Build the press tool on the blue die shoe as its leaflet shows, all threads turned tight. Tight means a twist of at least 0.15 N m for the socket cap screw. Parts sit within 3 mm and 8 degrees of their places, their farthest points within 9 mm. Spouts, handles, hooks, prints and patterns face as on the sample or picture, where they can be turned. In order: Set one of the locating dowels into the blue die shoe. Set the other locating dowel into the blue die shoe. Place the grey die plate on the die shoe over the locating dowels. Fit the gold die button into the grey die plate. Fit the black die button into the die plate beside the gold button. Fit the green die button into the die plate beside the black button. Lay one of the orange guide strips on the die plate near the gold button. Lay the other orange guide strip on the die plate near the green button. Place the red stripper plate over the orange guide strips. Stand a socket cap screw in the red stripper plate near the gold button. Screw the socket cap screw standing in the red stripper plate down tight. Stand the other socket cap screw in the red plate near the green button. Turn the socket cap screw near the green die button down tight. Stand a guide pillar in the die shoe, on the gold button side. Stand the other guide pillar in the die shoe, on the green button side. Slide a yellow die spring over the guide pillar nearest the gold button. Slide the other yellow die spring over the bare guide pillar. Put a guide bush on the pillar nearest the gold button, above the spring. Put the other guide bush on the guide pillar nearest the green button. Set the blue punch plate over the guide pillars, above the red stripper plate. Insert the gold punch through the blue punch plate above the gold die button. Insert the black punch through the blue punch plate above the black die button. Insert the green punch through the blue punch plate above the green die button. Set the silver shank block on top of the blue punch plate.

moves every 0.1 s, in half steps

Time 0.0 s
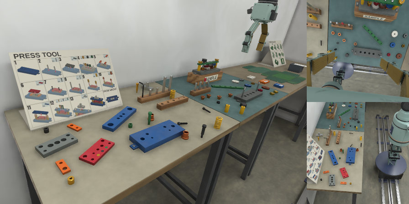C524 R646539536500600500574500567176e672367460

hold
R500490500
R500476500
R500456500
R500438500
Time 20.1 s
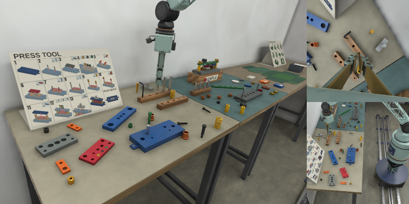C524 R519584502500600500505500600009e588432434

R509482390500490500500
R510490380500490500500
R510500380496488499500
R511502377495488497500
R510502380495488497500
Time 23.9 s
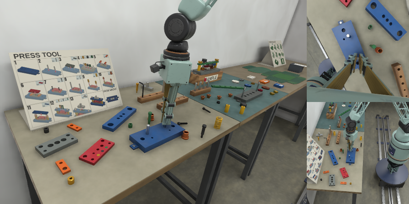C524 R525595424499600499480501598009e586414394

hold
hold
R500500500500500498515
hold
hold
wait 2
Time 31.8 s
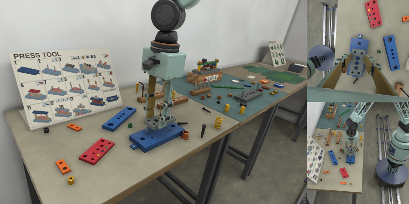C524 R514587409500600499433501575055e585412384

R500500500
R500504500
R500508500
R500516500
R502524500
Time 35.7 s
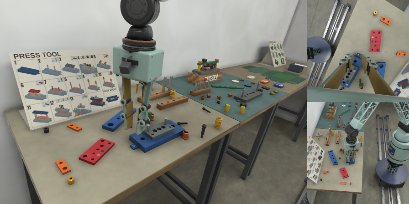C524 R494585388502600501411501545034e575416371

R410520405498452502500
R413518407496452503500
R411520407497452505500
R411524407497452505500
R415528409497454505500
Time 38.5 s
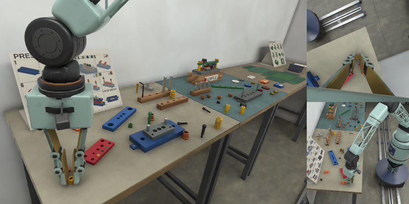C524 R459602351500600500402500480016e548439352

hold
hold
hold
hold
hold
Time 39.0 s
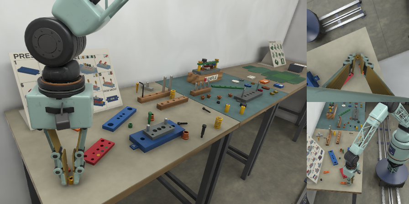C524 R459603351500600500402500480015e548440352

hold
R500482502
R507462507500502500500
R530446530500516500500
R554450557500530500500
R576460580500540500500
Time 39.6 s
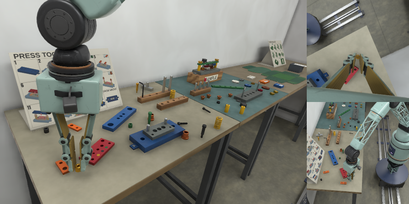C524 R465594357499600500400499491015e555432355

R585470589500544498500
R587476593499548496500
R590478595501548496500
R590478595501548496500
R589478593501546496500
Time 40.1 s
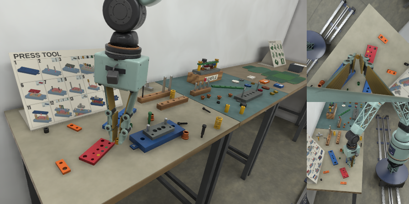C524 R487587381497600499405498532015e572418369

R589476593501546496500
R589478593501548496500
R589484593501548496500
R583496590501546494500
R562528566503534494500
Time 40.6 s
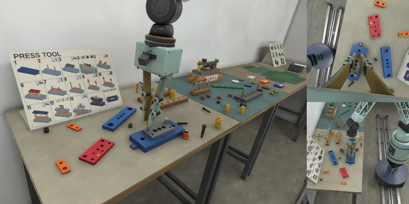C524 R510582404497600498427499568015e587410381

R538554539503520495500
R514558516
R505536505
R500516500
R500506500
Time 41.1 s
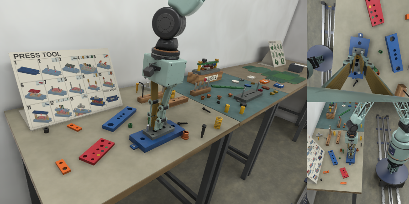C524 R515593410499600500433500574015e582414385

hold
hold
hold
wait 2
R500502500
R500504500
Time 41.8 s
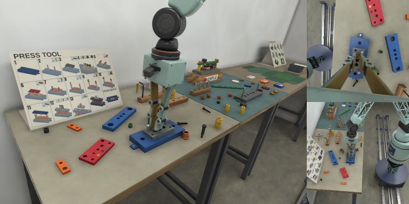C524 R515593410499600500433499574015e582414385

R500510500
R500512500
hold
R500506500
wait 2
R500506500500500500514
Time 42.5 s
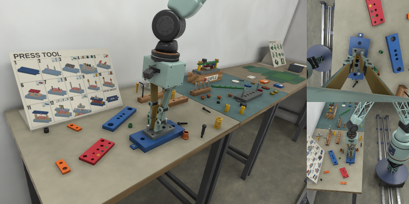C524 R515594410499600500433500574015e582414385

hold
hold
hold
hold
hold
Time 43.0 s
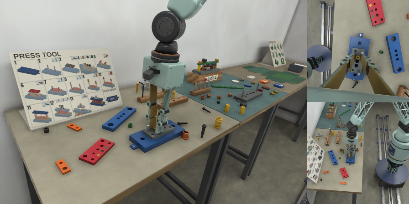C524 R515595410499600500433500574029e581415386

R500492500
R500482500
R500478500
hold
hold
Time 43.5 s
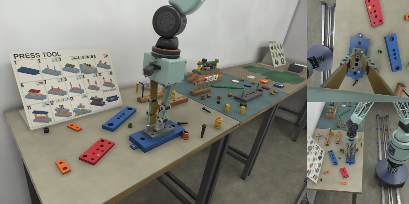C524 R515591410499600500433499574029e583413385

hold
hold
R500500500500500500479
hold
hold
hold
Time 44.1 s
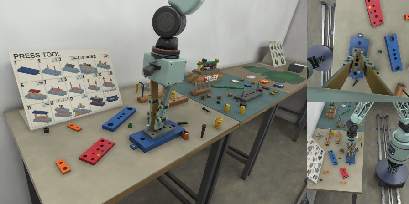C524 R515592410499600500433500574009e583413385

hold
hold
R500504500
R500512500500500498500
R500518500
R500518500
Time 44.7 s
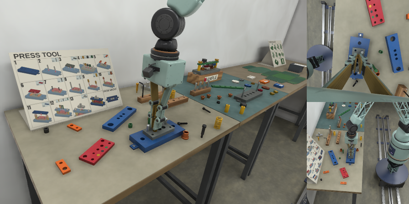C524 R515593410500600500433500574007e582414385

R500524500
R500530500
R500534500
R502538500
R502542500
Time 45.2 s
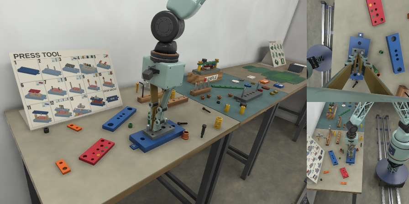C524 R515595410500600500433500574006e580415386

R500544500
R500540500
hold
R502530500
R502512500
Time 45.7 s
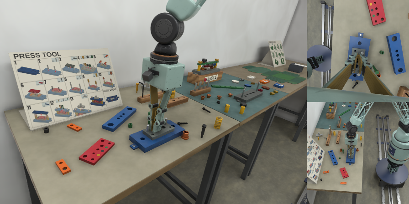C524 R515596410500600500433500574006e580416386

R502502500
R502500500
hold
hold
R500480500500500500526
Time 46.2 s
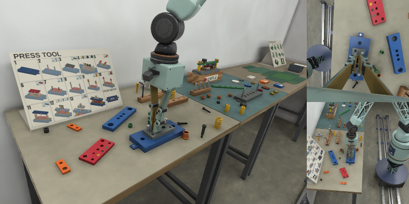C524 R515596410500600500433500574007e580416386

R496458499
R473432498500490500500
R443428498500478500500
R407454497500464500500
R380490494500456500500
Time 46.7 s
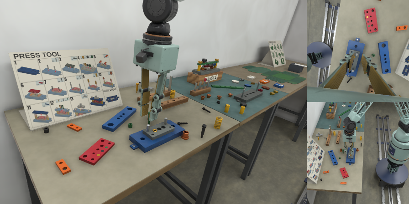C524 R505581409499600500423500564033e583413383

R364516492500450498500
R364518492500448500500
R364518494501448504500
R364520494501448506500
R364518492501448506500
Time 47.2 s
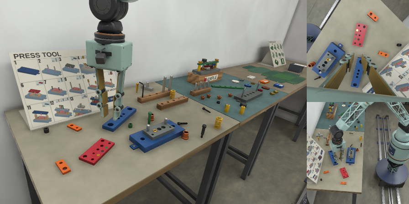C524 R470585408502600500403502524033e560430383

R364518492501448506500
R364518494501448506500
R364520494499448506500
R364520492499450506500
R368522492501450506500
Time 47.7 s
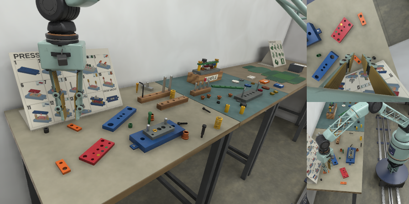C524 R436589406502600500402502478033e539455383

R388532493501458506500
R413544496501468506500
R449542499501482506500
R477534497501492506500
R496516499
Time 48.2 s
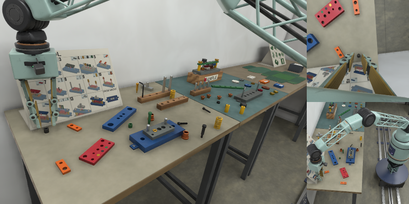C524 R418597405503600500410502456033e526476382

R500506500
hold
hold
R496510501
R496518501
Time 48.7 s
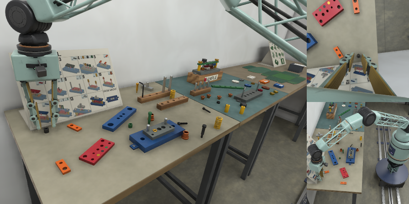C524 R417599405500600500411500455033e526475382

R496524501
R498518500
hold
hold
R500500500500500502475
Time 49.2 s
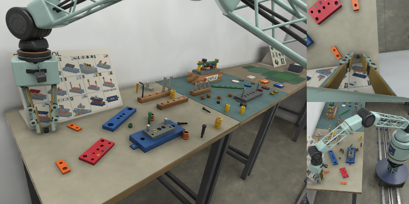C524 R417602405500600500411500455033e525477383

hold
hold
hold
hold
hold
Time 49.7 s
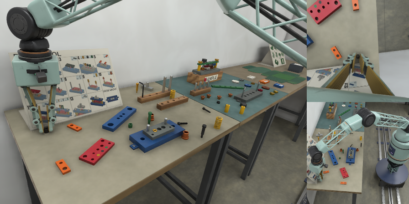C524 R417603405500600500411500455015e526477383

hold
hold
hold
hold
R504480499
